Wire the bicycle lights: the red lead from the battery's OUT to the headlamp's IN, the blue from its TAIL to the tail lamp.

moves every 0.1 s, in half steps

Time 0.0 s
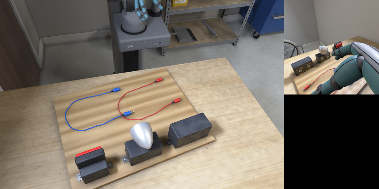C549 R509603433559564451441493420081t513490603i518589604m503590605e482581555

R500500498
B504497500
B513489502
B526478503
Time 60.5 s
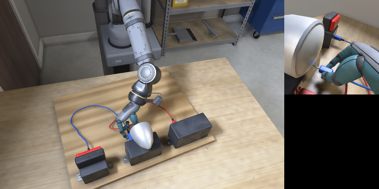C549 R491664344518586452406500465002t513528604i513548605m506537555e484597447

R506502489t503522491i504479490
R508502486t504524490i505476488m500501498
R508502488
R510502486
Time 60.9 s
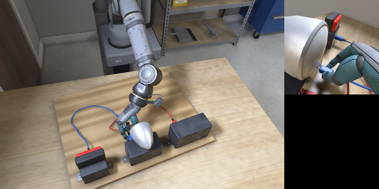C549 R492665343518586452406500466002t512529604i513548605m506538553e484598446

R510502486
R511502484
R511502482
hold
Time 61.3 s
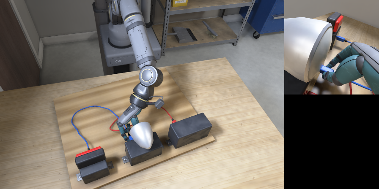C549 R492665341518586452406500466002t511529604i513548605m506538553e485600445

hold
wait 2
R504502497t508523490i505477488
R500500502
R499500504
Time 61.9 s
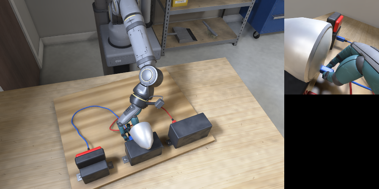C549 R492665342518586452406500466002t512529604i513548605m506538553e484600445

R499500504t505517493i504482492
R499500504t501506498i501494498
Rt499500500i500501500
Rt499499500i500501500
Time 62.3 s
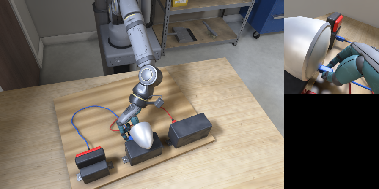C549 R492665342518586452406500465003t513528604i513550605m506538553e484599446

Rt499498500i500501500
Rt499498500i500501500
Rt500494500i500505500m500500501
Rt500494500i499508499m500501503
Rm500499504
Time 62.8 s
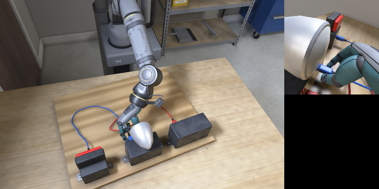C549 R492665342518586452406500465011t512523604i513555605m506538554e484599446

Rt501498500i500504500m500498507
R498496500t501498500i500502500
R498490502t500497500i500502500m500501503
R497480505t500497500i500502500m500500502
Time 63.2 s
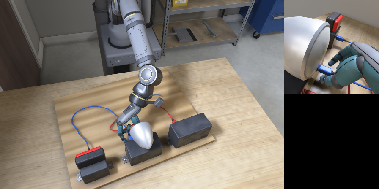C549 R492664342518586452406500465015t513520604i513559605m506536560e484598446

R494470513500498500500t500493500i500506500m500500502
R491458520502496502500t500496500i500503500
R489452530502488502500t500492500i500507500
R487446539505480503500t500498500i500502500
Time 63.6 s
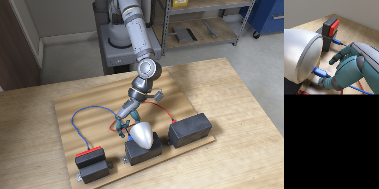C549 R491659345519586453407500463023t512514604i513564605m506536562e483595449

R484442549507472503500t500493500i500507500
R482440560507466503500t500498500i500502500
R479440567507464505500t500493500i500507500
R480444571507464505500t500498500i500501500
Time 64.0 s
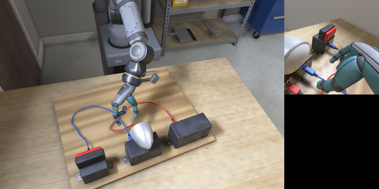C549 R489650353524588458414500449031t512509604i513569605m506536562e477585460

R480450571507468505500t500493500i500506500
R480454569507472503500t500498500i500501500
R483460564507476503500t500493500i500507500
R484464558505480503500t501499500i500502500
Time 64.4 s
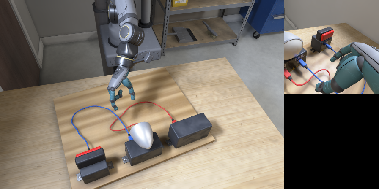C549 R486643365529589466423500436038t512504604i512574605m506536562e474579472

R487470551503484504500t501494500i500507500
R488474545502488502500t500498500i500502500
R490478536502492502500t500493500i500507500
R491482530502494502500t500498500i500502500
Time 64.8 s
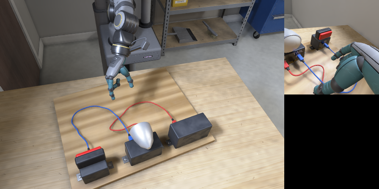C549 R484638372530590469429499430046t512499604i512580605m506536562e474576481

R494488521t500493500i500506500
R495492515t500492499i500507499
R497496509502498500500
hold
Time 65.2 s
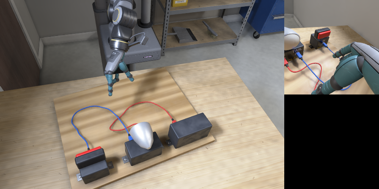C549 R483637375530591470430499429058t512491604i512588604m506536562e474575485

hold
hold
hold
hold
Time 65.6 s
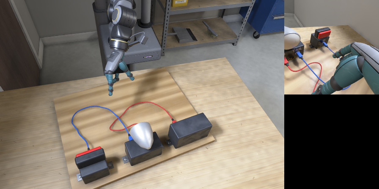C549 R483637376530591471430500428060t512490603i512587604m506536562e474575485

hold
hold
hold
hold
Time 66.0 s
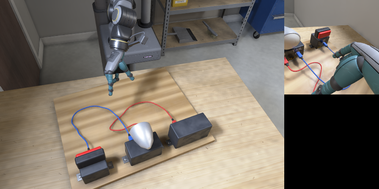C549 R483637376530591471430500428060t512490603i512587604m506536562e474575485

hold
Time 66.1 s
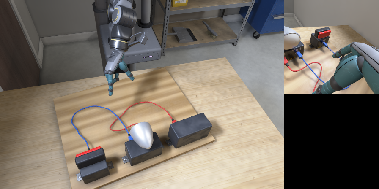C549 R483637376530591471430500428060t512490603i512587604m506536562e474575485

hold
hold
hold
hold
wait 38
done
